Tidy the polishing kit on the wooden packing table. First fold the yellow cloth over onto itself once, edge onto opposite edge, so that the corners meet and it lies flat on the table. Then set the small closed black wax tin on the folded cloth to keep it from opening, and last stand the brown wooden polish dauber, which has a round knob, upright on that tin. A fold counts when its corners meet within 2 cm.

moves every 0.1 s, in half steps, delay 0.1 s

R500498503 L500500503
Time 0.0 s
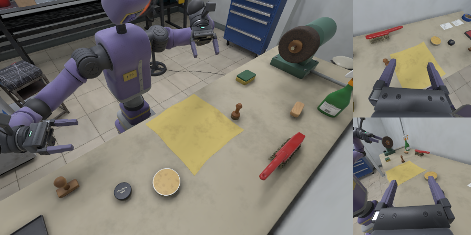C549 R433597319598507518517509402068e376616360 L527581392518550415402504481068e535596469

R510500501503502497500 L501502501
R525502496505504491500 L506508497499498501500
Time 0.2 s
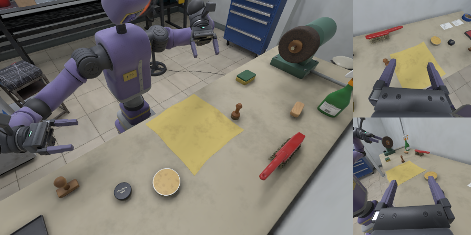C549 R434597318598506518517510402068e376616360 L527581392518550415402504481068e535596469

R546504492512506484500 L510518493500494503500
R568508487519510480496 L515526490502492504500
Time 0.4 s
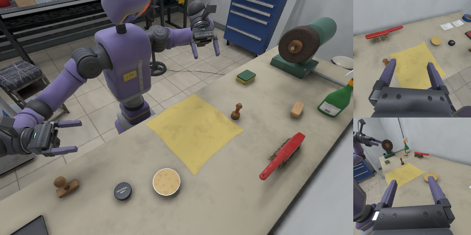C549 R439597317599500516516513402068e378618360 L528583391519550416402503479068e535596469

R579512487523512478500 L519536485500492506500
R582512489528512477495 L522546482502490507495
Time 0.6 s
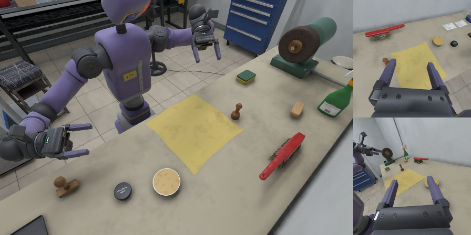C549 R448599315599490511513520403064e381622359 L530587389521551416403501476068e535598470

R585514495531512479500 L522552482503488506500
R586520499531512482495 L521554484503488506490
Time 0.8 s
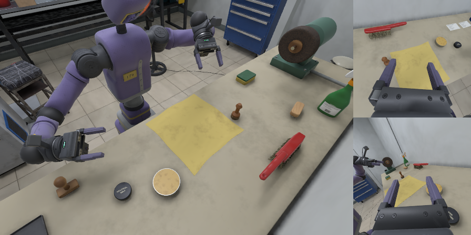C549 R457600314598482505511531405059e385626359 L533593387523552418404499472064e535600470

R586524505531512485500 L518556487502488507500
R588526512534510488495 L517558491502488507496
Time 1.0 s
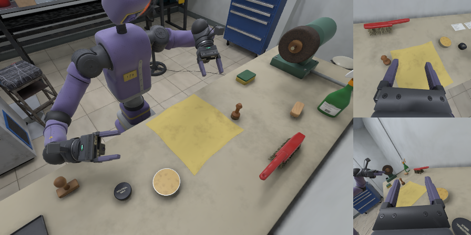C549 R467603314597476499509541409054e390631359 L535599385525554420405497468058e535602470

R590530519535510492500 L514558494502488504500
R588536526537510496495 L510560495503488503495
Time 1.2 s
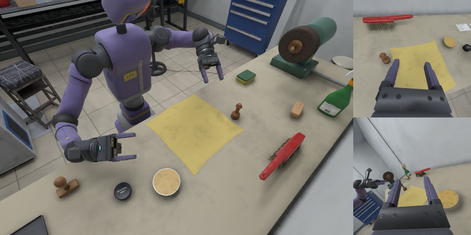C549 R477606316596473492508552415049e395634360 L537606384528555421407495464054e534604471

R586542534537508502500 L507560496504490504500
R583546543536508506495 L506560500503490506495
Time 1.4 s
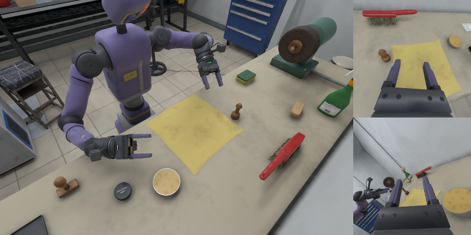C549 R487611319596475486505564423044e398635360 L538613383530556423409494460049e533606471

R581550554533506509500 L503560503502490504500
R574552562531504513495 L500560506503490503496
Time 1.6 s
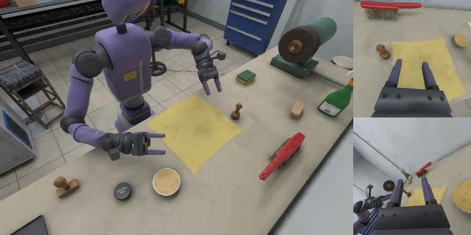C549 R496616325596480480501573432039e400634358 L539619383532557425410493456044e533608472

R563554568530504518500 L497562509503490503500
R551560571526504522495 L496562510503490503495
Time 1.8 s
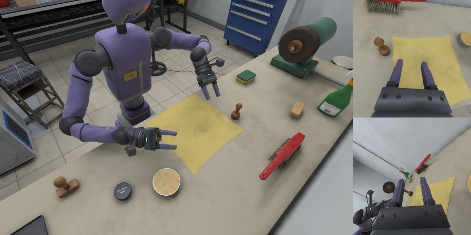C549 R504622332597488477496580440034e402628352 L539626383534559427412492453040e532610472

R543566577522502526500 L493560513503490503500
R538568582521500531495 L489560514504492501496
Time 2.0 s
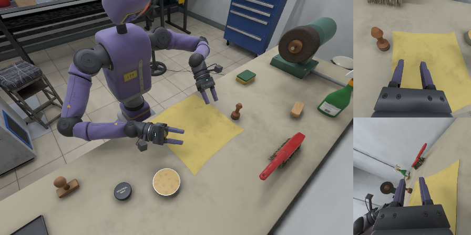C549 R509629340597499476488584448029e407625349 L538633385536560429414492449035e530612473

R525570584516500532500 L488558519504492501500
R512570586511498535497 L485556522506492503495
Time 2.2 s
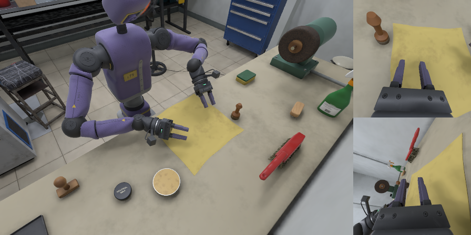C549 R512637350596512476478586453024e412625348 L537640386538561431416492447031e529614474

R502568585508498538500 L481554523504492501500
R492566581505498538500 L479554525504492501495
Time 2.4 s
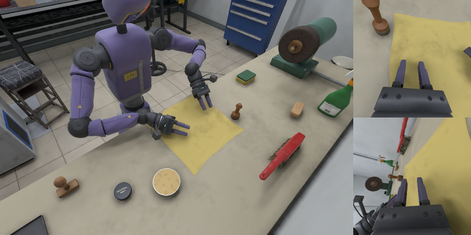C549 R513644359594526476466583455021e417625348 L535646389540562433417493444026e528616476

R479566577502498538500 L480552527504492501500
R500500500500500500500 L500500500500500500500
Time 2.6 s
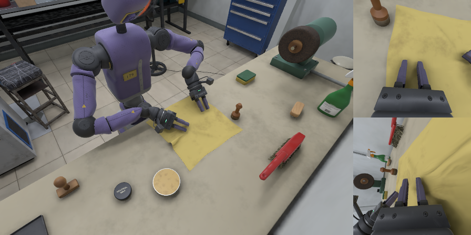C549 R511645364592532476461580454017e420625349 L533648391543561433418494442021e526617477

R505504494500502500500 L508502494500502503500
hold
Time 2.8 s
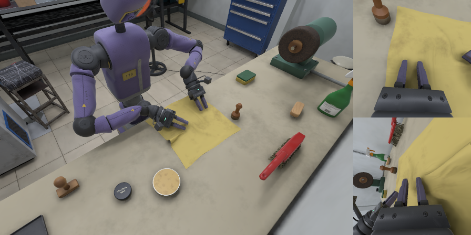C549 R512645364592531476461580453019e420625349 L533648391543561433418494443021e527617477

R504506496503500503497 L507502496
L500502500
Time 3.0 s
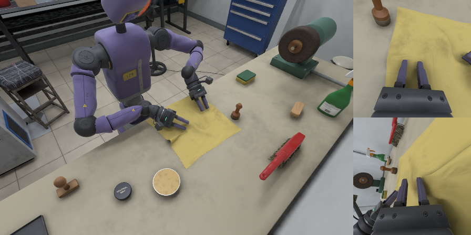C549 R512645364592531476461580454019e420625348 L534648390542561433418494443021e527617476

R500506497501500501500
hold
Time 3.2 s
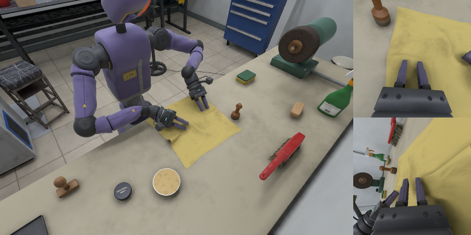C549 R512645364592532476461579454015e420625348 L534648390542561433418494443021e527617476

hold
R500500497 L500500500
R500492497e497496506 L500492500e501492496
R500480497e495490511 L500478500e501476496
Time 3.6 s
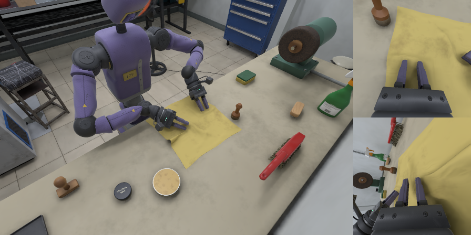C549 R512645364592532476460579454015e420625349 L534648390542561433418493443021e527616476

R499462499e493478513 L499462501e503462497
R496448502e496468510 L494450503e503454497
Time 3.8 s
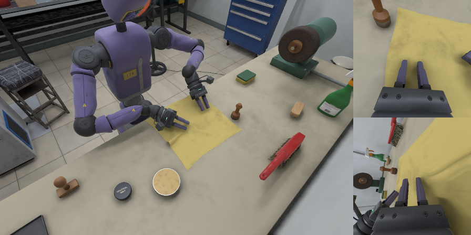C549 R513642363592532476460579454016e419623350 L535645390542561433418493443021e527612477

R496446502e497464509 L496448502e503454494
R497456500e497464509 L499456501e501460496
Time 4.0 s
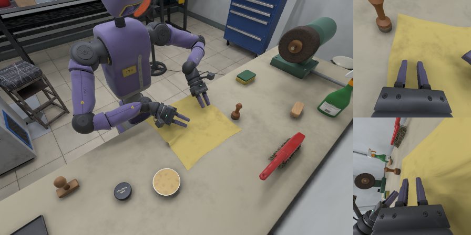C549 R512636364592532476460579454016e418619351 L534639390542561433418493443021e527606476

R499460499e499464507 L499460501e498462496
R497460500e499464507 L497460500e498462496
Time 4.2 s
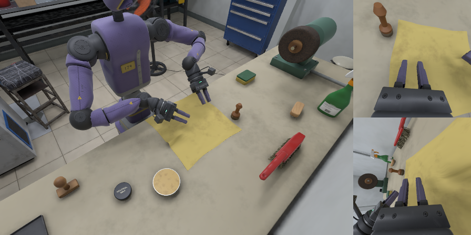C549 R513632364592532476460579454016e418615352 L534635390542561433418493443021e527602477

R497460500e499464507 L497460500e498462496
R497460500e499464507 L497460500e498462496
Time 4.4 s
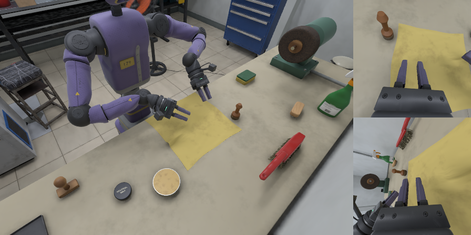C549 R512628364592532476460579454016e418611352 L534630390542561433418493443021e527597476

R497458500e499462507 L497458500e498462496
R497458500e499462507 L496458502e498460496
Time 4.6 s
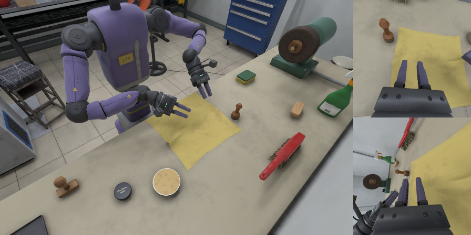C549 R513623364592532476460579454016e417607353 L534626390542561433418493443021e527593476

R497458500e499462507 L497458503e500460497
R496462502e499464507 L499460501e498462496
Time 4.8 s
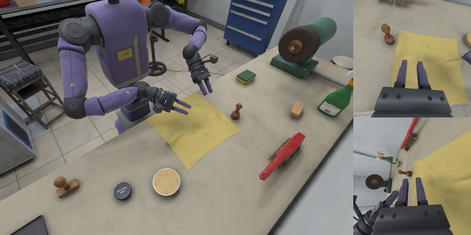C549 R513618363592532476460580454016e417602354 L534621390542561433418493443021e527588477

R497466500e499466507 L497466500e500464494
R497474500e499470510 L497476500e497468494
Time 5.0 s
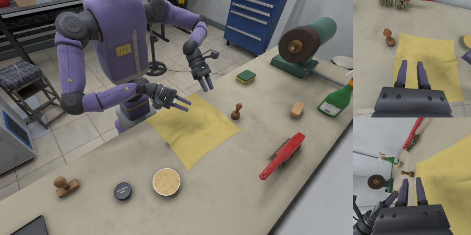C549 R512614364592532476460579454016e416599355 L534617390542561433418493443021e527584476

Re499484510 L497488500e498482496
L496496502
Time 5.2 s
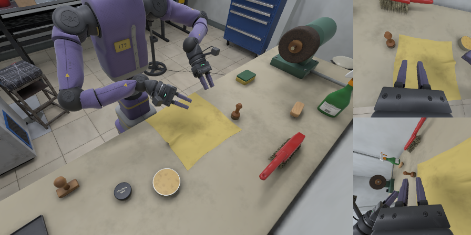C549 R513612363592532476460580454016e416597356 L535615390542561433418493443021e527581476

hold
R497496500
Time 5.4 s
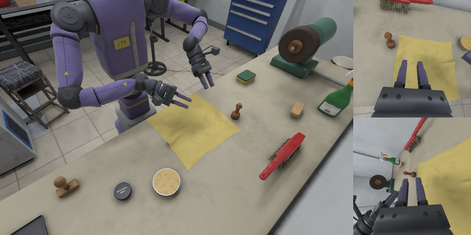C549 R512613364592532476460580454016e416597356 L534615390542561433418493443021e527581476

hold
R496498502500500500505
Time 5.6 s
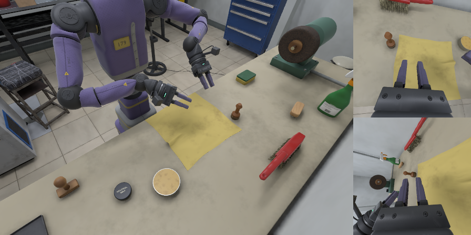C549 R513612363592532476460580454016e416597356 L534615390542561433418493443021e527581476

R483506509496500507500 L509502503503498500500
R468516519489502517500 L521508506
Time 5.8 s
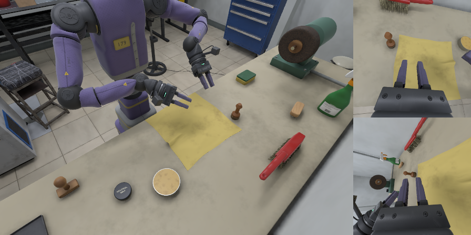C549 R512613364591533476460579454021e415597356 L535615390542562433418493443021e527581476

R454522528485502524500 L526516519504498501500
R447524533484502529500 L526526536507498501500
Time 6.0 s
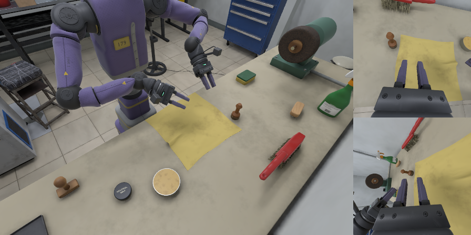C549 R508615366589538474453573450021e415597356 L538616391542562434419494442021e527579478

R443524534482502530500 L507530551507498501500
R442526536482502530500 L483532561509496503500
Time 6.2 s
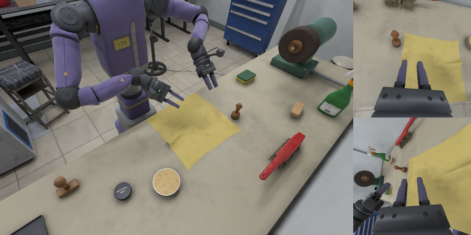C549 R502617370584546470445564446021e414597356 L541620396542565436419495441021e526576481

R441526533482502530500 L463534559509496503500
R441526533482502530500 L455534554509496503500
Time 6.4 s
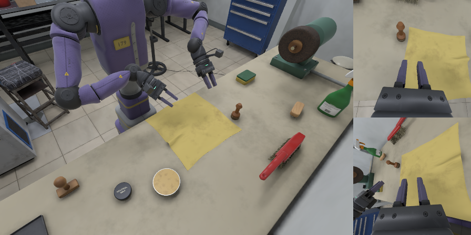C549 R496620374578553467438554443021e414598357 L538624402542567439420496440021e525573484

R444528533482502530500 L449534548509496503500
R444530533482504530500 L447536544510498501500
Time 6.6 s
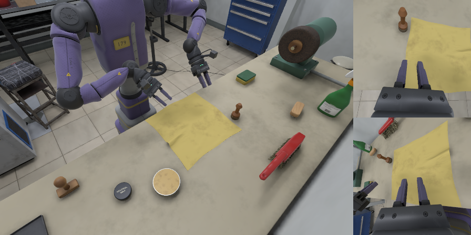C549 R490623377571559462433543440021e414600359 L533627408542569442421497439021e525572486

R444532530481504532500 L446538537509498503500
R446538528481502532500 L446538531509496503500
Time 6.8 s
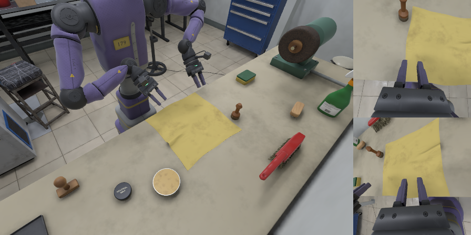C549 R484627381564564457428531438021e416603361 L527632412542571444421498438021e523574487

R451546523482502530500 L450536527509496503500
R455550518482502530500 L457532520506498503500
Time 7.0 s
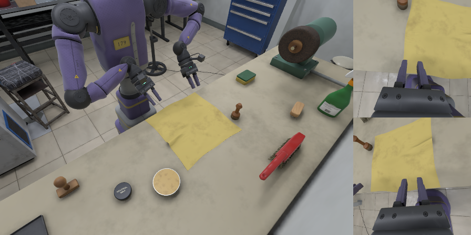C549 R479631383556568452424518437021e416605364 L521636416542573447422499437021e522578487

R466548512486502523500 L465528514504500501500
R479544505492502514500 L472522509
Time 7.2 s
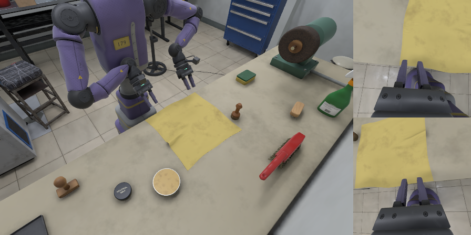C549 R474637385548570447423506437021e417607367 L517639417542575449423500436021e520582487

R489530500496500507500 L482514505
hold
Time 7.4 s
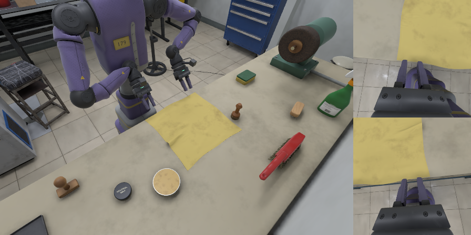C549 R473642385545570445422501437021e417608368 L515642418542575449423500437021e519584487

hold
hold
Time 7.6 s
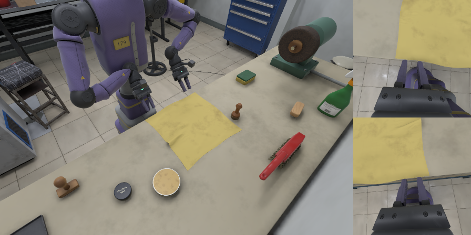C549 R473642385545571445422500437021e417608368 L515642418542575449423500437021e519584487

hold
L496498502
R496498502 L496496502
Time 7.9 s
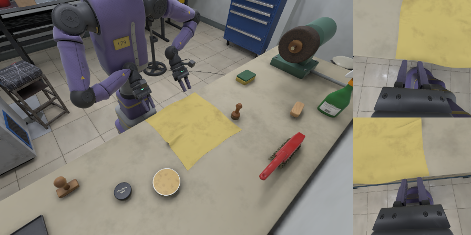C549 R473642385545571445422500437021e417608368 L514642418542575449423500437021e519584487

hold
L497498500
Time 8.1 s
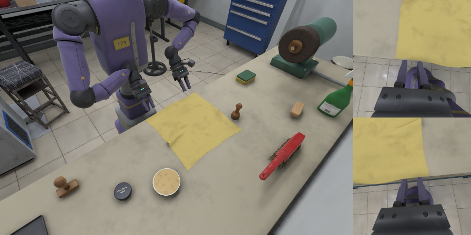C549 R472642385545571445423500437021e416608368 L514642418542575449423500437021e519583487

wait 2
R505510489 L504510490
R514522480 L512522481501500501500
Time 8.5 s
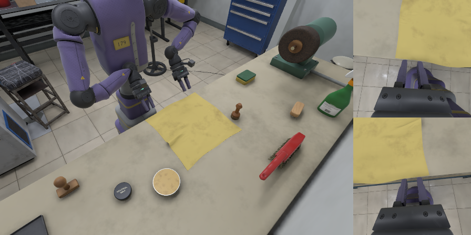C549 R473642385545571445423500437021e416607367 L514642418542575449423500437021e519585487

R516524480499498501500 L514524480
R512520484 L509522484
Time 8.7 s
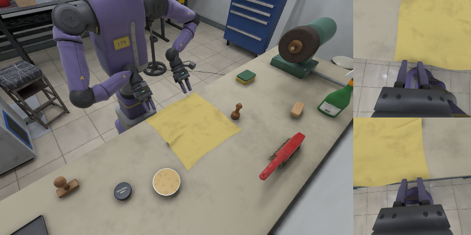C549 R475645383545571445423500437021e417607367 L516645416541576450423500437021e519587485

R505514491 L503516491
R500510497 L499510499
